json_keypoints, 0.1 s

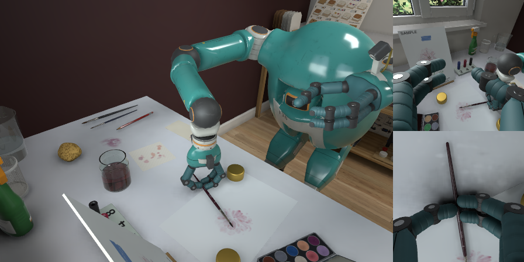R 580 -7 0, 0 0 -100, -94 35 0, 1, tips 0 -10 129, 12 6 131, -12 9 131. L 539 207 317, 84 -48 -24, -50 -87 0, 36, tips 0 27 145, 12 -26 146, -12 -26 146. Base. Camera 966 380 536, -57 -62 -54, -74 67 1
{"right": {"points": [580.2, -7.0, 119.7, 590.0, -11.0, -0.3, 570.6, -3.8, -0.3], "thumb": [0.0, -10.2, 129.1], "index": [11.5, 6.3, 130.8], "middle": [-11.5, 8.8, 130.7]}, "left": {"points": [438.0, 265.4, 345.5, 525.2, 183.3, 316.9, 552.9, 231.6, 317.0], "thumb": [0.0, 27.0, 145.0], "index": [11.5, -25.8, 146.3], "middle": [-11.5, -25.8, 146.3]}, "base": [0.0, 0.0, 0.000]}

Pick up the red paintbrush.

{"right": {"points": [580.4, -7.0, 120.2, 589.7, -10.9, 0.2, 571.0, -4.0, 0.2], "thumb": [0.0, -7.4, 127.6], "index": [11.5, 3.5, 129.7], "middle": [-11.5, 6.1, 129.9]}, "left": {"points": [438.4, 262.0, 344.8, 524.7, 179.3, 314.5, 553.3, 227.7, 316.2], "index": [11.5, -25.9, 146.3], "middle": [-11.5, -25.9, 146.3]}, "base": [0.1, -0.1, 0.000]}
